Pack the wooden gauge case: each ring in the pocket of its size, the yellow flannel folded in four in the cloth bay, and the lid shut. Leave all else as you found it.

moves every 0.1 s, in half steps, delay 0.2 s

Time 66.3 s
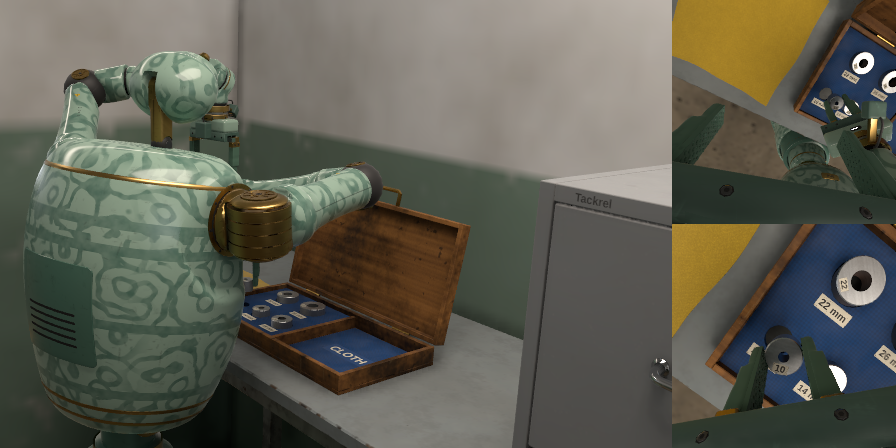C513 R456643680501597525600499499033e516573629 L436583704500600500581500441110e364536698

R502508500500500500500
hold
hold
hold
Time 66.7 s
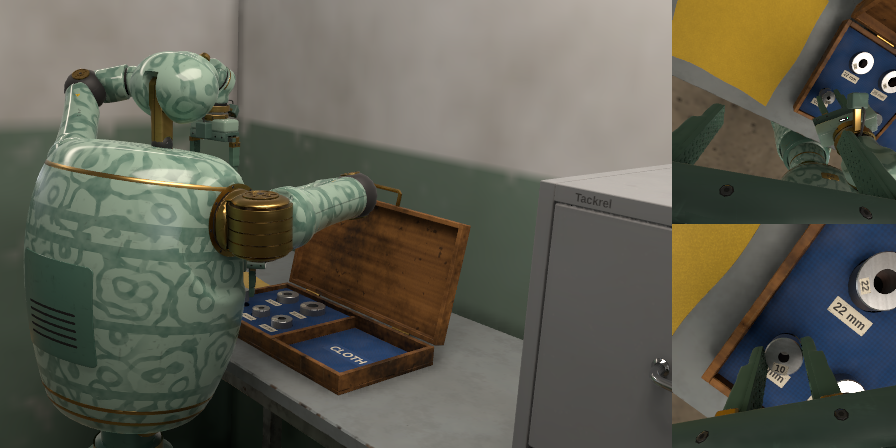C513 R456648680501597526600499499033e516576629 L436583704500600500581500441110e364536698

R502502498
R501506496
R501510496
R502510498
R500510500
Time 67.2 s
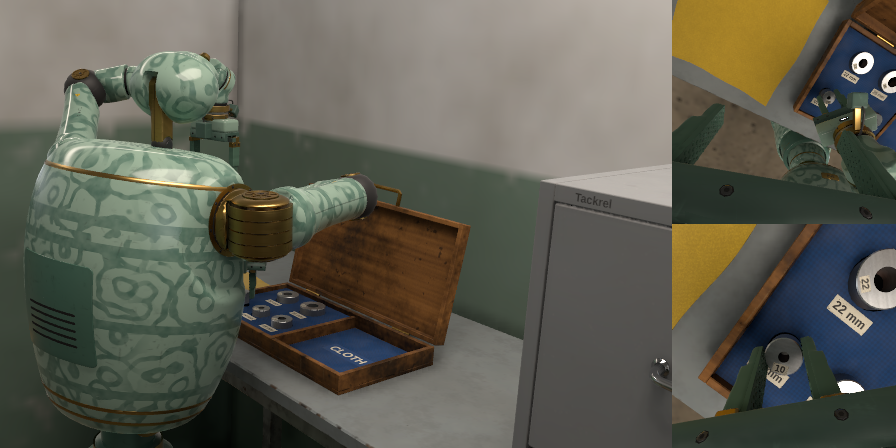C513 R456649680501597526600499499033e516576629 L436583704500600500581500441110e364536698

R500510500
R500512500
R500498500
hold
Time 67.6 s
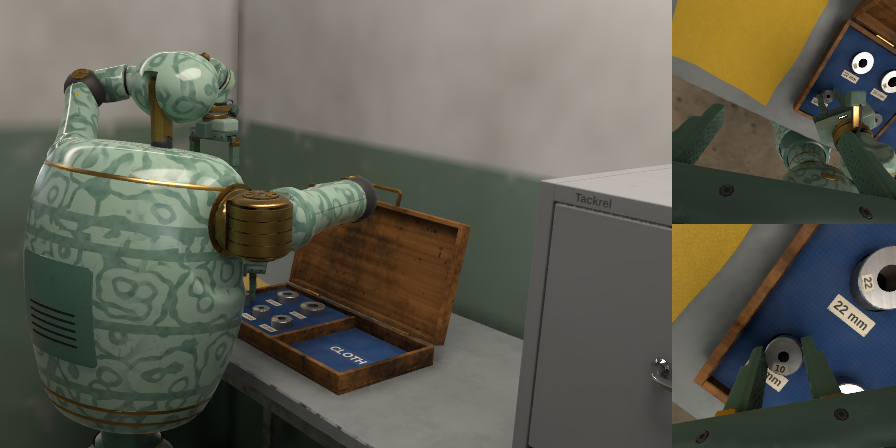C513 R456651680501597526600499499034e516578629 L436583704500600500581500441110e364536698

hold
hold
R500498498
hold
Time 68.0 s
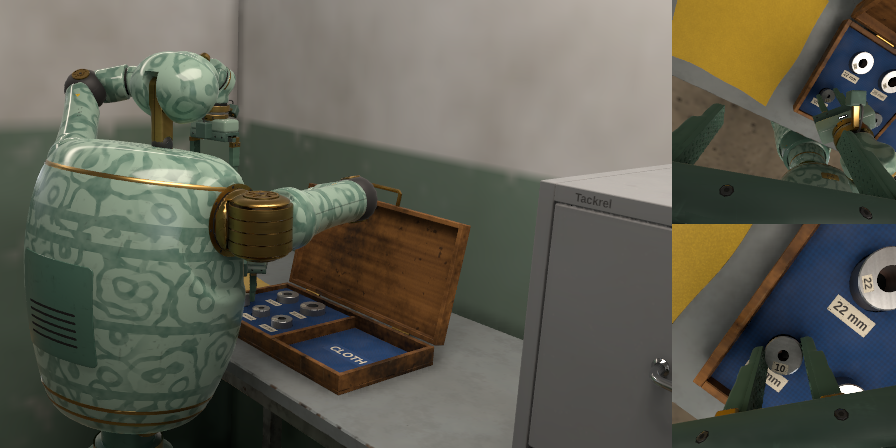C513 R456650680501597526600499499033e516578629 L436583704500600500581500441110e364536698

hold
R500492498
R497482496
R497482496
hold
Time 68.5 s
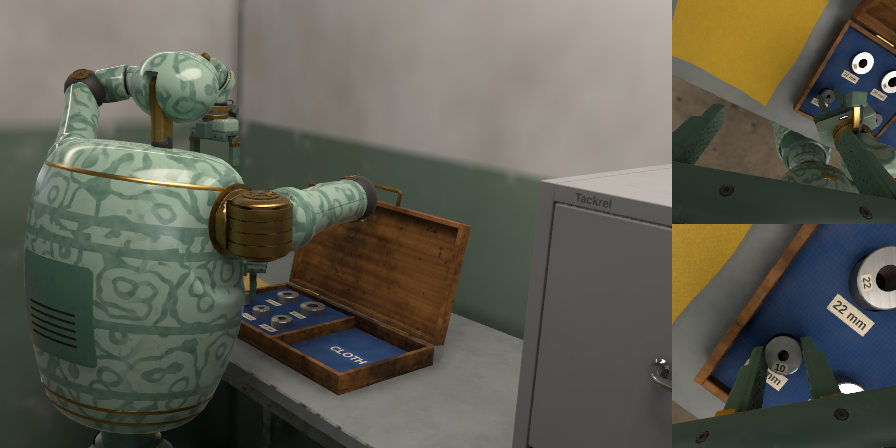C513 R456650680501597526600499499033e516577629 L436583704500600500581500441110e364536698

hold
R500498500
R500496500506500499500
R498494500510500500500
R498492498515500501500
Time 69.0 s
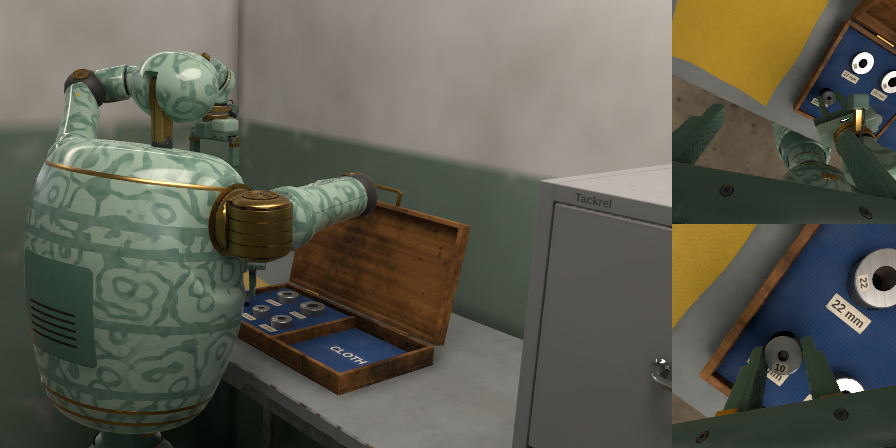C513 R456648680501597526600499499033e516576629 L436583704500600500581500441110e364536698

R500494500518500501500
R500496500518500499500
R500496498514500499500
R498498498512500500500
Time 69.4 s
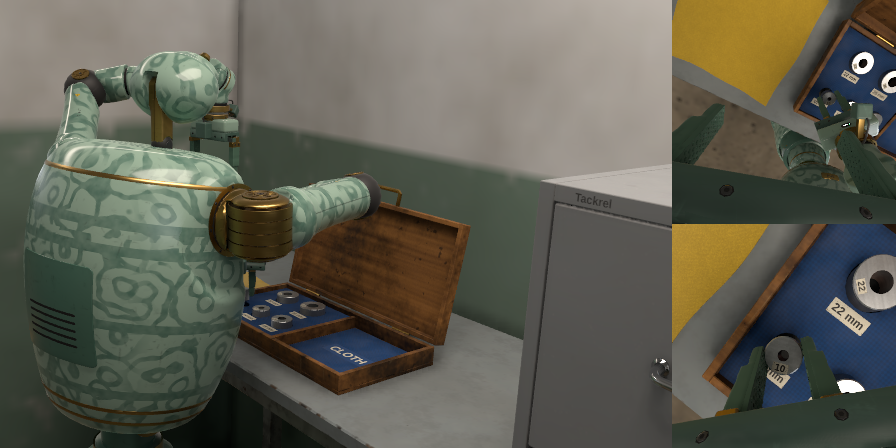C513 R456647680501593536600500499033e518576628 L436583704500600500581500441110e364536698

R498500498510500500500
R500498498506500501500
hold
hold
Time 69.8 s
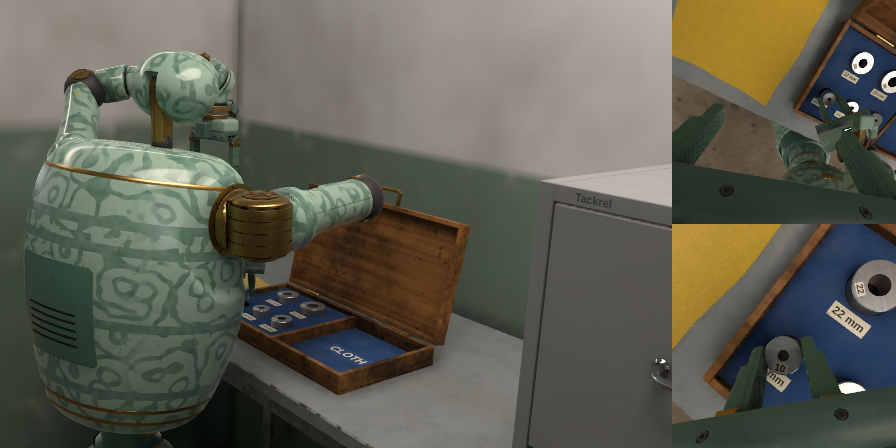C513 R456647680501590545600499498033e519577627 L436583704500600500581500441110e364536698

hold
R500502500
R500506502
R500508502
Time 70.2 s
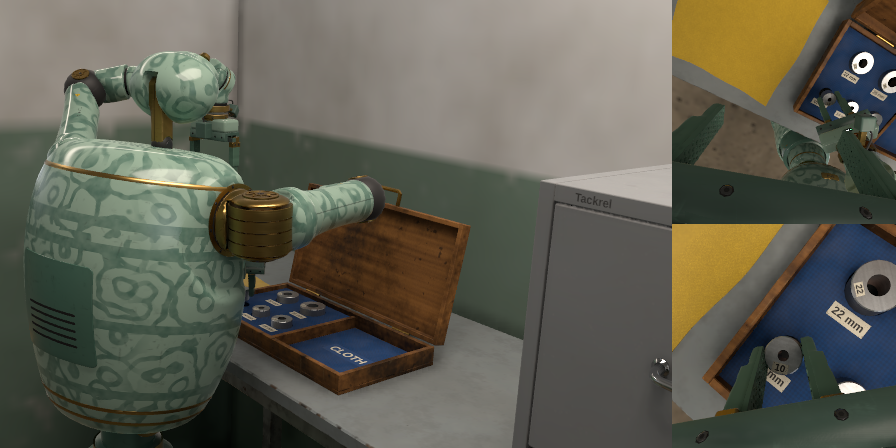C513 R456647680501589545600500498033e520577627 L436583704500600500581500441110e364536698

R500510500
R500510500
R500510500
R500510498
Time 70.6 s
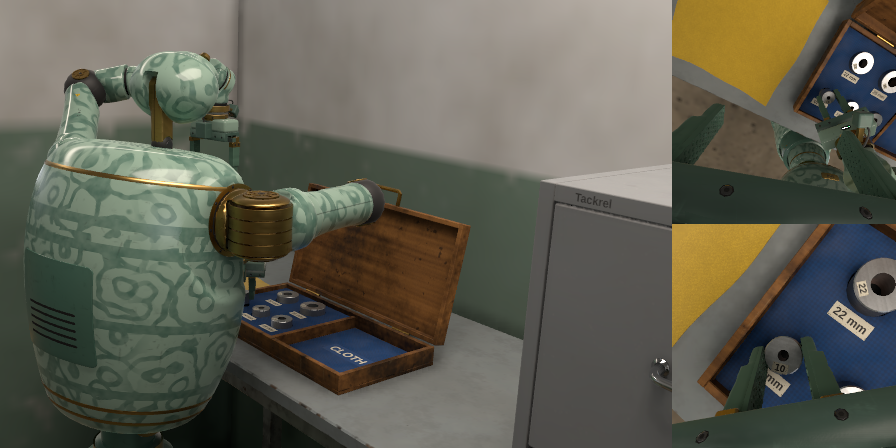C513 R456649681501589545600500498033e519579627 L436583704500600500581500441110e364536698

R500510498
R500514498
R500498500498500500500
hold
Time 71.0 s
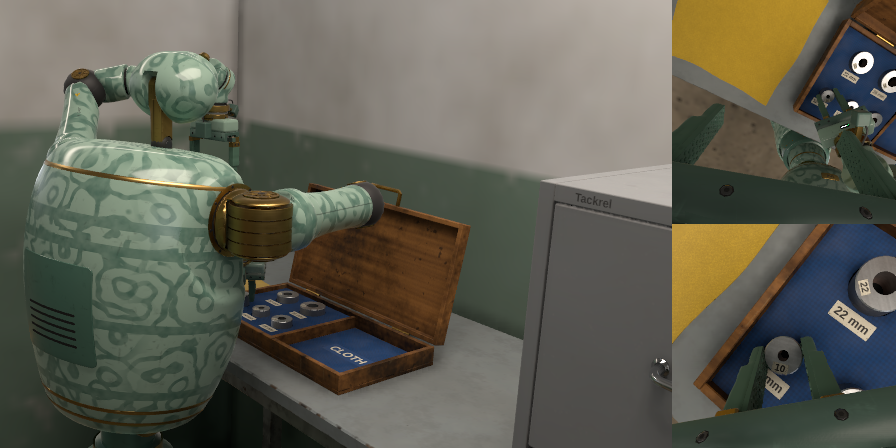C513 R456650681501589547600499498033e519580627 L436583704500600500581500441110e364536698

hold
hold
hold
R500498498
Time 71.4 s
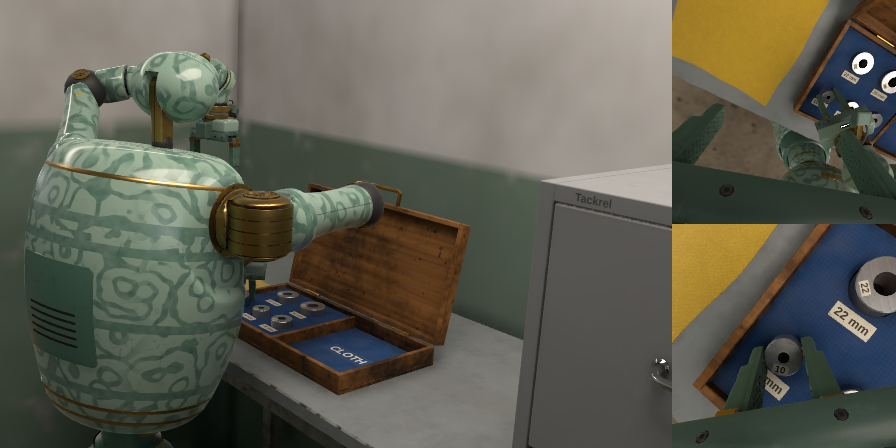C513 R456650681501589545600500498033e519580627 L436583704500600500581500441110e364536698

R500496498
R499486496
R499482496
hold
R500496498
